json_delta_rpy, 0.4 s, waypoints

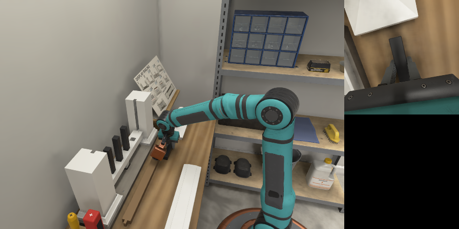R 657 197 759, 18 -19 -97, -72 -69 0, 26. Base. Camera -238 686 1637, 73 -41 -54, -50 -87 -1

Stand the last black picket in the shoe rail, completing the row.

{"arm": {"position": {"x": -9.8, "y": 1.9, "z": 38.5}, "rotation": {"roll": 2.9, "pitch": -5.8, "yaw": -5.1}, "grip": 0.00}}
